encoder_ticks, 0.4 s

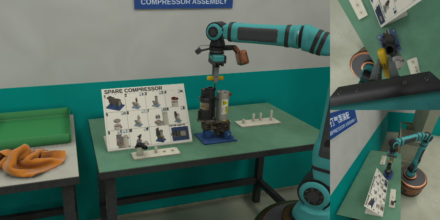R joints -30 -8 98 0 90 139, 507 253 1058, 0 0 -100, 94 -34 0, 17. Camera -814 1163 1444, 85 -42 -32, -44 -90 0
1712,1957,3160,2049,3073,3633,17

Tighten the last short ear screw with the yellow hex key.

1712,1956,3162,2048,3072,3817,0
